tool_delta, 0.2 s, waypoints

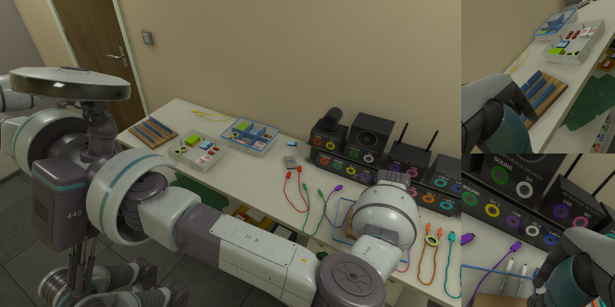R 511 849 666, 0 100 1, 70 0 72, 3, tips 22 41 154, 24 75 155, 9 54 93. L -685 781 1159, 0 100 -1, -90 0 -43, 45, tips 21 -13 153, 21 -102 155, 9 -55 93. Base. Camera 943, -3 65 76, 100 5 0

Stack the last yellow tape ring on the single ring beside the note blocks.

R438513500499498531500t500500500i500499499m500500499 L500500500t500500500i500501500m500500500 B500500500
